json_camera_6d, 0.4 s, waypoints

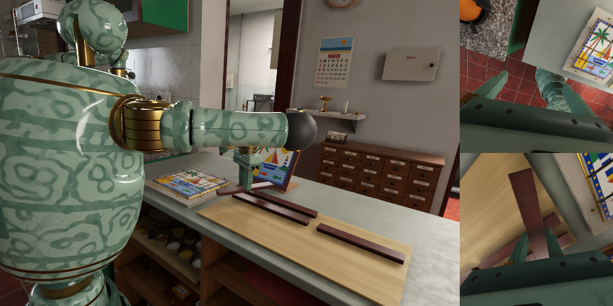R 53 112 908, -4 97 26, -45 -25 86, 34. L -460 -190 1077, -6 97 26, 84 18 -50, 110. Base. Camera 413, 6 -97 -26
{"right": {"position": [0.053, 0.112, 0.908], "rotation": [-0.892, 0.078, -0.444, -0.449, -0.250, 0.858], "gripper": 0.034}, "left": {"position": [-0.460, -0.190, 1.077], "rotation": [0.532, -0.188, 0.825, 0.845, 0.182, -0.503], "gripper": 0.110}, "base": [0.000, 0.000, 0.000]}

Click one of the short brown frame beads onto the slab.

{"right": {"position": [-0.043, 0.099, 0.957], "rotation": [-0.690, 0.151, -0.708, -0.721, -0.221, 0.656], "gripper": 0.021}, "left": {"position": [-0.460, -0.190, 1.077], "rotation": [0.532, -0.189, 0.825, 0.845, 0.182, -0.503], "gripper": 0.110}, "base": [0.000, 0.000, 0.000]}
